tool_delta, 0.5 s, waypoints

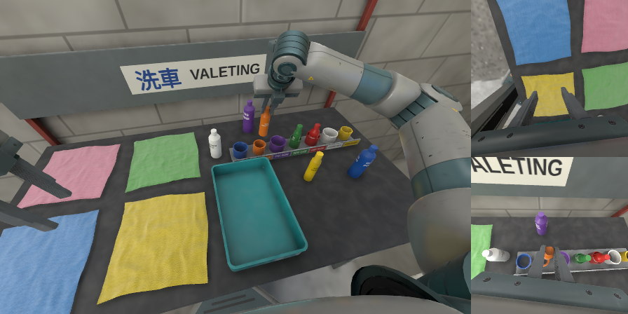R 113 368 560, -2 86 51, 100 0 5, 21. L -369 346 169, 14 99 3, -21 0 98, 61. Base. Head -12 48. Camera 574, 0 74 67, 100 0 0

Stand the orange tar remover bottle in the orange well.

R470488514501499498494 L500500500 B500500500
